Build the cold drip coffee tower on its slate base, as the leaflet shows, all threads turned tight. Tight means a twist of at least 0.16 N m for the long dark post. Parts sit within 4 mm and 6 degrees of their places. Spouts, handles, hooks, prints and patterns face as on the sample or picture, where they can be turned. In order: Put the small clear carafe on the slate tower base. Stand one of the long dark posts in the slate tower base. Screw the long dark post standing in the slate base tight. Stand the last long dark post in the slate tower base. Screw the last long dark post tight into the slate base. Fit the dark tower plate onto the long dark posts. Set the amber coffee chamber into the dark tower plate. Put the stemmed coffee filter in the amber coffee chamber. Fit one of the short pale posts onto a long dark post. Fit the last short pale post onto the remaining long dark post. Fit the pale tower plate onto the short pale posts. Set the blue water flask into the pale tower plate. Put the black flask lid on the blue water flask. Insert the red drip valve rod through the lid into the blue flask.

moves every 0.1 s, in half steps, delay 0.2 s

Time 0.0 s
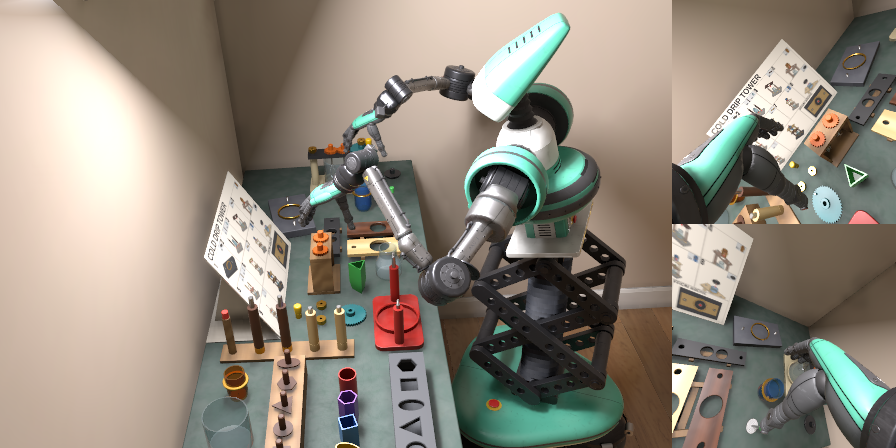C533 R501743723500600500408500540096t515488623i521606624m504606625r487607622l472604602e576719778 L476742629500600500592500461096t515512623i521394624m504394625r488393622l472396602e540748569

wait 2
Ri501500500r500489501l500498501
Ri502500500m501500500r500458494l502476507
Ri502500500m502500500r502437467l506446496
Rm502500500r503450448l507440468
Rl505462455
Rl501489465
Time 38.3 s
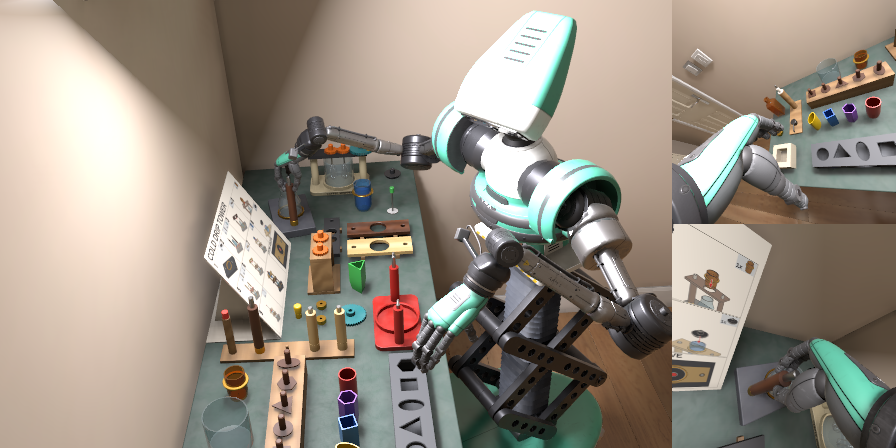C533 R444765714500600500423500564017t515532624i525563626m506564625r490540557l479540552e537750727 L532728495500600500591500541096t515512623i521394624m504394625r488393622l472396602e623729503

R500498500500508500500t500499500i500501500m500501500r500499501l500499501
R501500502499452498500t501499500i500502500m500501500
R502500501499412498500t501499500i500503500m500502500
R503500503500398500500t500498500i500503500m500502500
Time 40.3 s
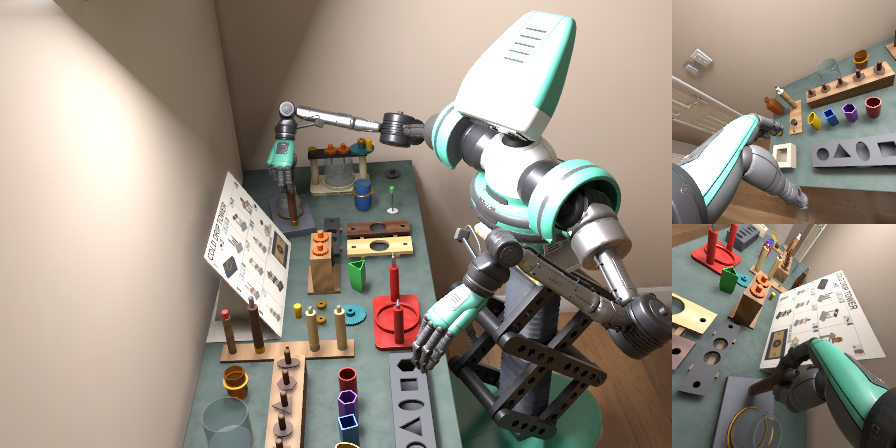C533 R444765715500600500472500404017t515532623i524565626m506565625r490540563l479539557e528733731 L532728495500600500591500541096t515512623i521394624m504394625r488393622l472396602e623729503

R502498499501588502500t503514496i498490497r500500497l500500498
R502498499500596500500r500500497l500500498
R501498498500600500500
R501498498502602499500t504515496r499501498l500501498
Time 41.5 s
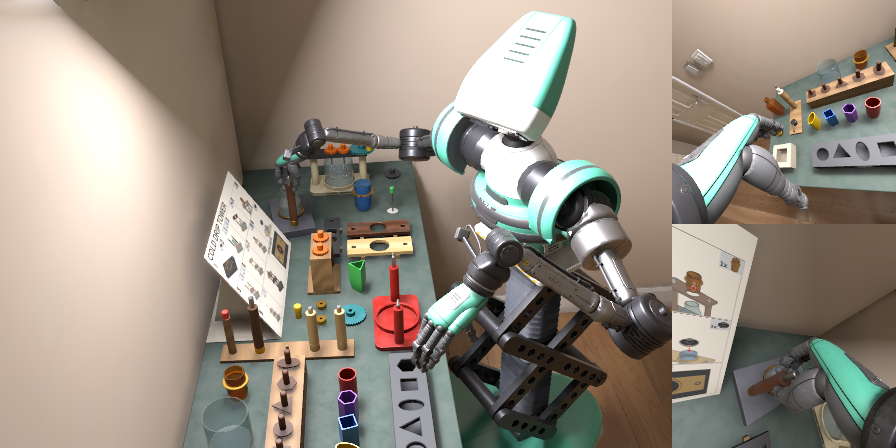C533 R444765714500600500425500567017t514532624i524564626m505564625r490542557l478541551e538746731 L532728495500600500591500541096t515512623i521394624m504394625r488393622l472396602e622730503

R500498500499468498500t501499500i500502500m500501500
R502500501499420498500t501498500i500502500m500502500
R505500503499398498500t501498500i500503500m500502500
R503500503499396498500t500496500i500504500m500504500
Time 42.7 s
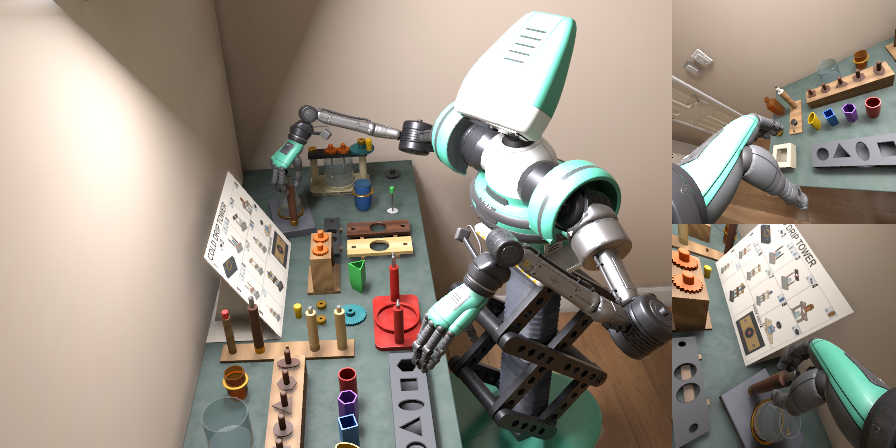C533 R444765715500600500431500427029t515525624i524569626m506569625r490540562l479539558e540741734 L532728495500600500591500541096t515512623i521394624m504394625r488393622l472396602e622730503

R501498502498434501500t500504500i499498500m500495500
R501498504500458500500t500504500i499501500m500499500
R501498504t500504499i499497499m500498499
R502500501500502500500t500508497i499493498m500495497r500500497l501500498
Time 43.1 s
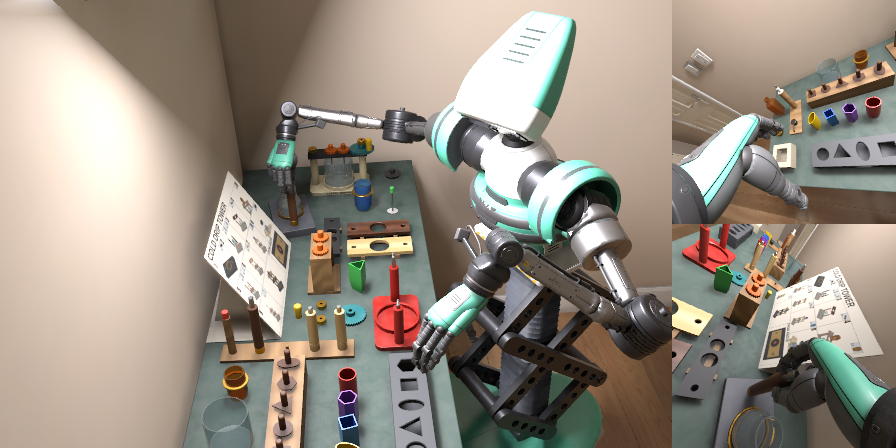C533 R444765715499600499478499402020t515529624i524565626m506564626r490540566l479539560e528730732 L532728495500600500591500541096t515512623i521394624m504394625r488393622l472396602e622730503

R502500501500510500500t500509497i499491498m500493497
R502500499500530500500t501510497i499491498m500492497r500500497l501500497e525526505
R502500499502556499500t502512497i499491498m500492497r500500497e542546508
R502500501502572499500t502511497i499493498m500493497r500500497l501500497
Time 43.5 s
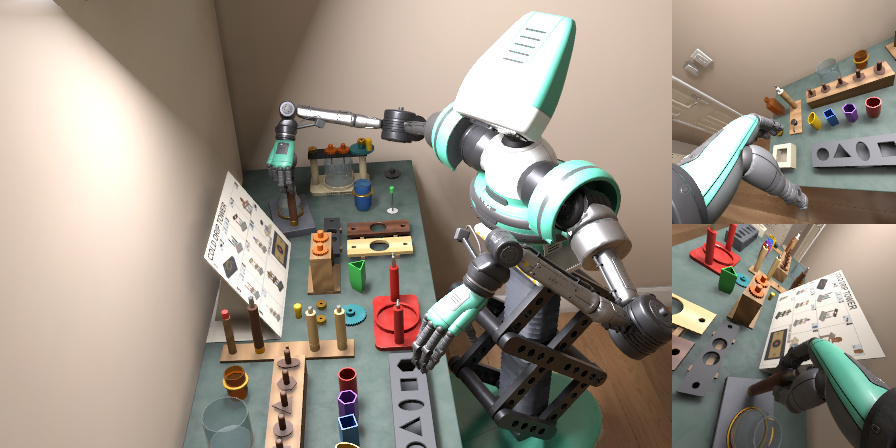C533 R444765715500600499475499403018t515531623i524564625m506564625r490540563l479539558e527730732 L532728495500600500591500541096t515512623i521394624m504394625r488393622l472396602e622730503

R502500499500584500500t502513496i498493498r500500497
R502500499501594502500i498492497m499492497r500500497l500500498
R504498499501600502500l500500498
R501498498500602500500r500501498
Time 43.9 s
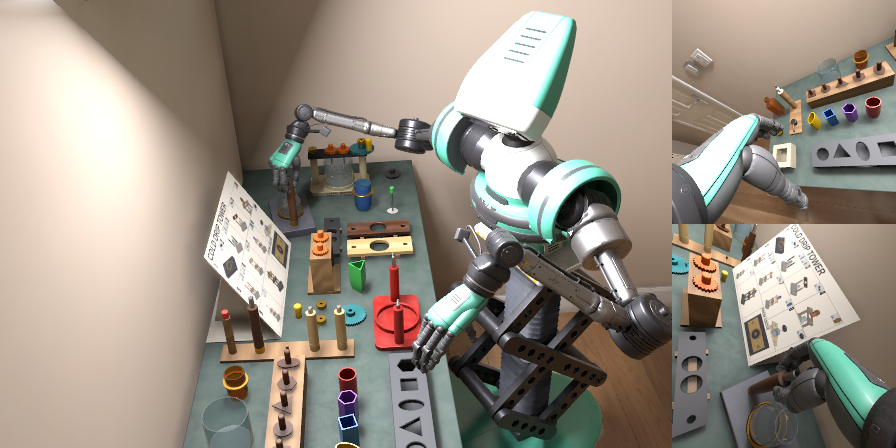C533 R444765715500600500427500431017t514531624i524564625m507564625r490540560l480539555e537740733 L532728495500600500591500541096t515512623i521394624m504394625r488393622l472396602e623730503

R501498498500602500500
R501498496502600501500r499501498l500501499
R499498496502600501500
R499498496500600500500
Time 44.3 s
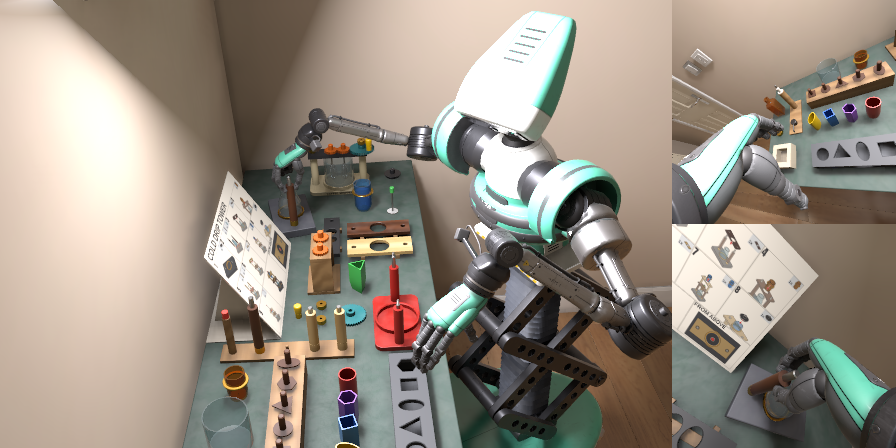C533 R444765715500600500400500508017t515532623i524564625m506564625r490541558l479539553e545746733 L532728495500600500591500541096t515512623i521394624m504394625r488393622l472396602e622730503

R497498497500600500500t503513496r500501499l500501499e447464497
R498498499500594500500
R500496500502560499500
R500496500502524499500i499492498r500502499l500501499
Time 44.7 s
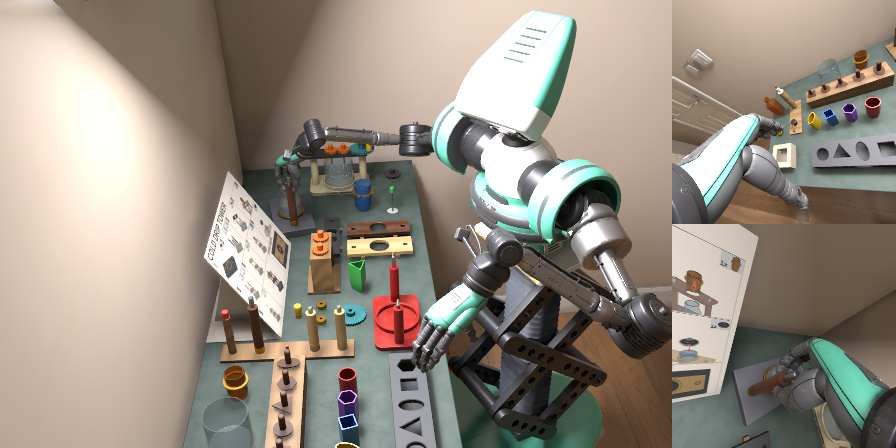C533 R444765714500600500431500572017t514531624i524564625m506563625r490542556l478541551e536741732 L532728495500600500591500541096t515512623i521394624m504394625r488393622l472396602e622729503

hold
Rt503512496i499493498m500494497
Rt502510497i499494498m500495498
R498496501500504500500t500503499i500498499m500498499
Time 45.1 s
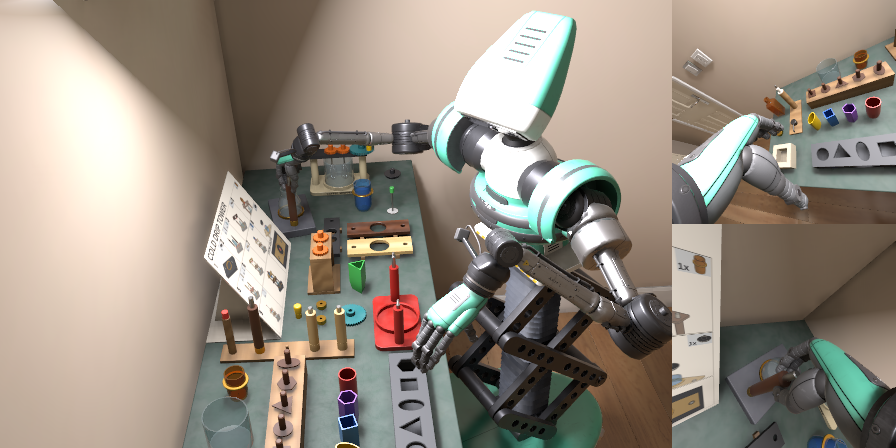C533 R444765714500600501439499579017t515531624i524564625m506563625r490543555l478542550e533740731 L532728495500600500591500541096t515512623i521394624m504394625r488393622l472396602e623730503

R498496501498502499500t500499500i500501500m500501500r500499500
R500498500498462499500i500502500m500502500
R502500499499420498500t501499500i500503500m500502500
R505500503500400500500t500499500i500503500m500502500
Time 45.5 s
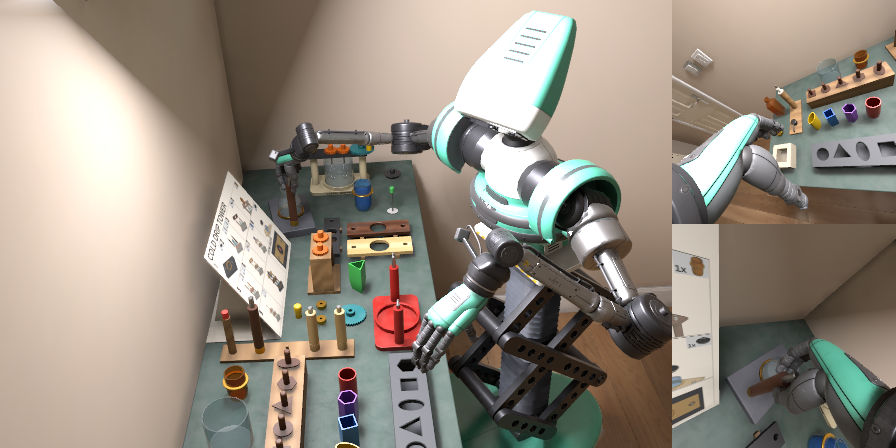C533 R444765714500600499432501573021t514529624i524564625m505565625r490543556l478542550e535740732 L532728495500600500591500541096t515512623i521394624m504394625r488393622l472396602e623730503

R503500503500396500500t500498500m500502500
R501500504500394500500m500502500
R501500504500394500500t500498500i500501500r500498503l500499501
R501502502498394501500r500498506l501498505
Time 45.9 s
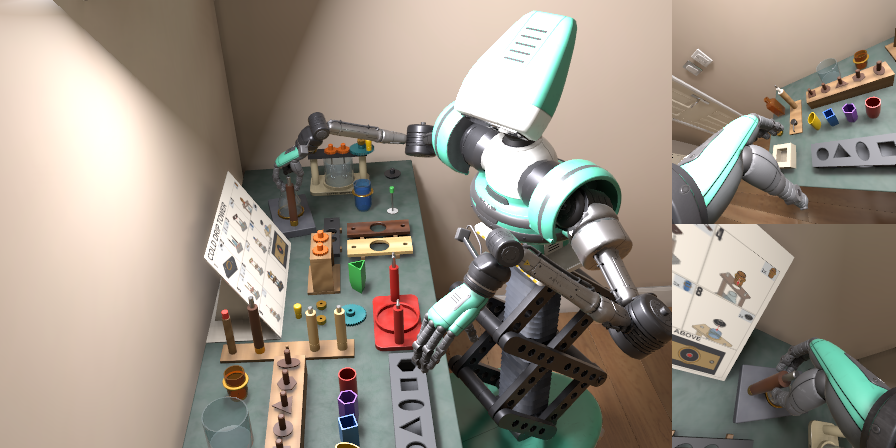C533 R444764715501600500400501506025t514527624i524567625m505567625r490542556l478542550e545745734 L532728495500600500591500541096t515512623i521394624m504394625r488393622l472396602e623730503

R499500502498394501500t500498500m501501500r500499505l500499504
R499500502500394500500r500500503l501499506
R501500502499398498500t501501501i500499501m501497500r500500506l501499505
R501498502499414498500t501503501i500497501m500495500
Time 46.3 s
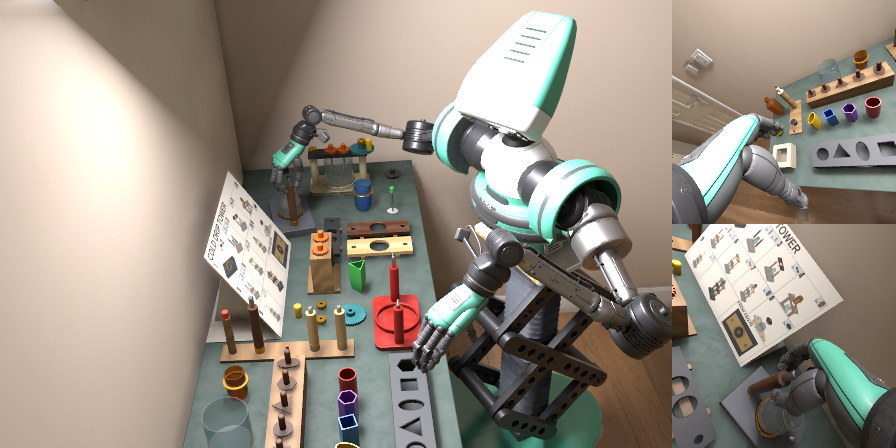C533 R444765715500600501425501434028t514525624i524568625m506569625r490541561l478540555e540739735 L532728495500600500591500541096t515512623i521394624m504394625r488393622l472396602e623730503

R499498502498432501500t501504500i500496500m500495500
R501500502498440501500t500505500i500494500m499500500
R501498504500454500500t500503499i499497499m500499499r500500499
R501498504500478500500t500507498i499495498m500496498r500500498l500500499
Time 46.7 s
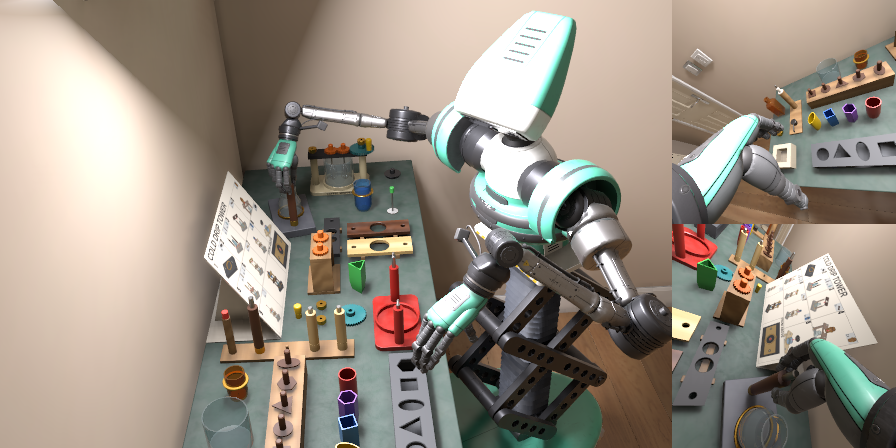C533 R444765715500600500472500404021t515529624i524565626m506565626r490540566l479539559e528729733 L532728495500600500591500541096t515512623i521394624m504394625r488393622l472396602e623730503

R501500502500496500500t501512496i498492497m500493497r500500497l500500497
R502498501500506500500t501514496i499490497m500491497r500500497
R502498499500522500500r500500497l501501497e520508511
R502500499502544499500r500500497e538528514
